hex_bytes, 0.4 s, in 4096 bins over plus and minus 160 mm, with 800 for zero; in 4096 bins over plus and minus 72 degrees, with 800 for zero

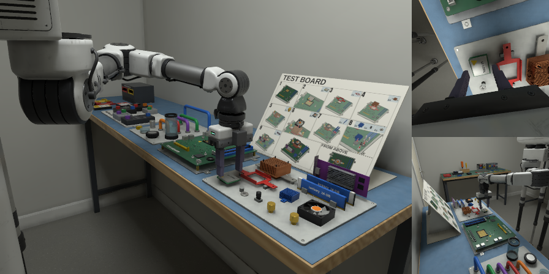R 66 313 741, 0 100 0, 83 0 55, 52. Base. Camera 353, 0 29 96, 100 -1 0

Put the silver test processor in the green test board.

81F7FA847800800800880800800800
